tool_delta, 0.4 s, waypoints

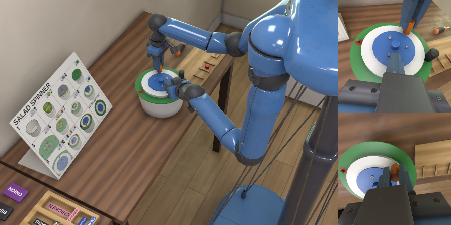R -43 1300 1453, 0 100 0, 49 0 87, 20. L -4 1309 1340, -45 51 73, 85 0 53, 0. Base. Camera 1458, 0 74 67, 100 0 0

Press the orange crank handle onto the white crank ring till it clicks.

R501501521500499500480 L493499504500498500501 B500500500
